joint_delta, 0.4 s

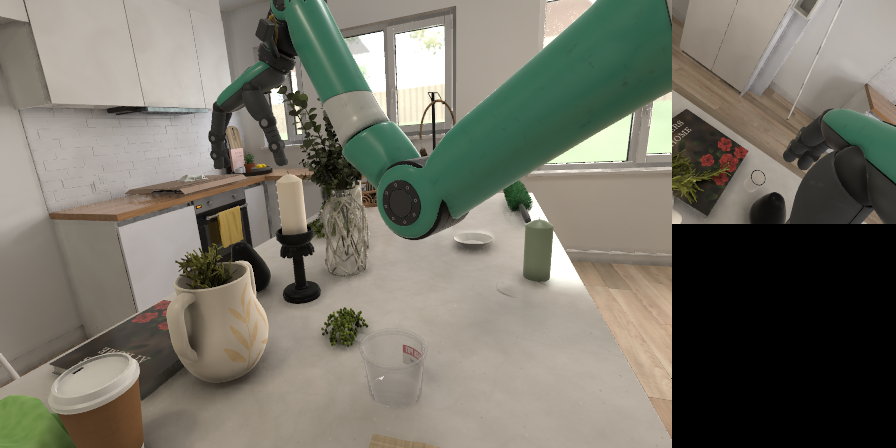R joints 25 48 101 15 -112 -16, 715 -219 322, 1 -4 -100, 100 2 1, 111, tips 21 -8 153, 30 123 155, 6 125 154. Camera 303 341 357, 39 -89 -25, -92 -38 -8

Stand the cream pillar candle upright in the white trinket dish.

R499480514451550373483t500509500i500493500m500492500
